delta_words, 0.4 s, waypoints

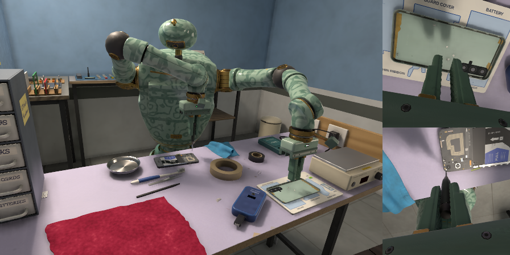R 24 319 836, -1 100 -1, -90 -1 -44, 11. L 337 367 619, 2 100 -8, -88 -2 -47, 12. Base. Camera 419, 2 34 94, 100 -5 0

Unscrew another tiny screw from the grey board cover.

R right 1 away 1 tipnear 1 cw 54 tipright 1 close 11 L right 0 B500500500
